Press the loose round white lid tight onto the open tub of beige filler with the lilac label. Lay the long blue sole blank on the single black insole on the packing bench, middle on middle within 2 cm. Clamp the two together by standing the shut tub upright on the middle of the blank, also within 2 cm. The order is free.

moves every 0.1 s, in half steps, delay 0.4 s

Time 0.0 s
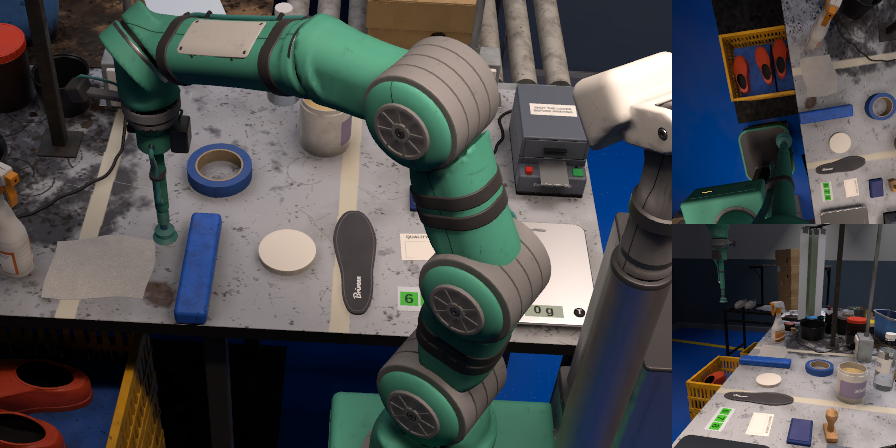C545 R454768509500600500504500600040e529665454

hold
R501508510
R502522529
R506540547
R506552561
R507558572
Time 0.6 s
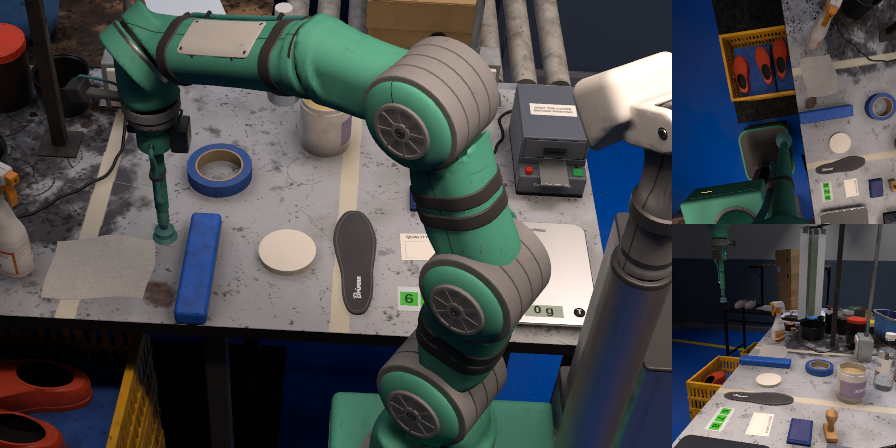C545 R454768509500600500504500600040e529665454

R508562578
R507568580
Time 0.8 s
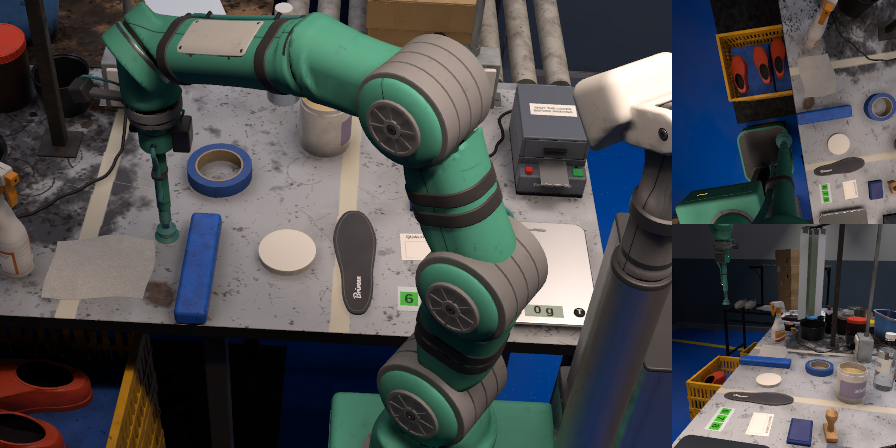C545 R454771513500600500504500600040e527666456

R508568578
R508572574
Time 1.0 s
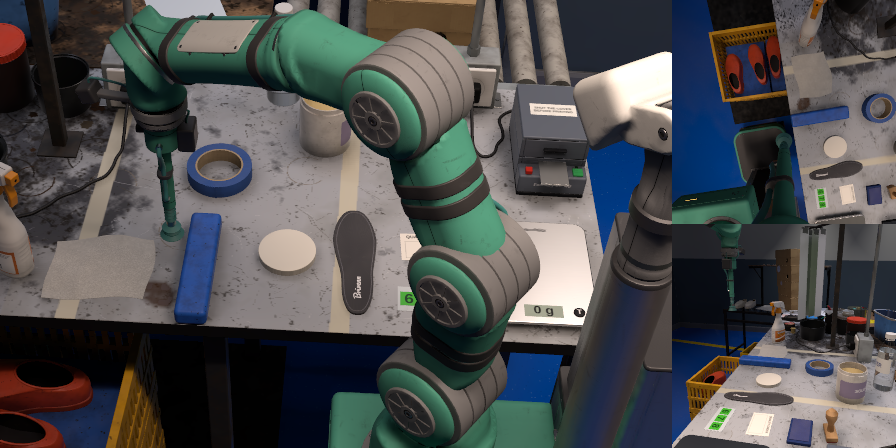C545 R455778520500600499504501600040e524667460

R507576570
R506578561
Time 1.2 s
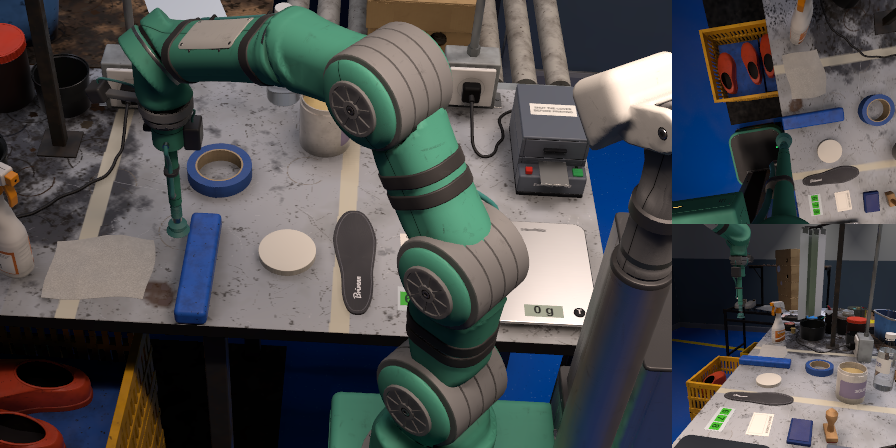C545 R455785529500600499504501600040e519670466

R505580551
R503574535
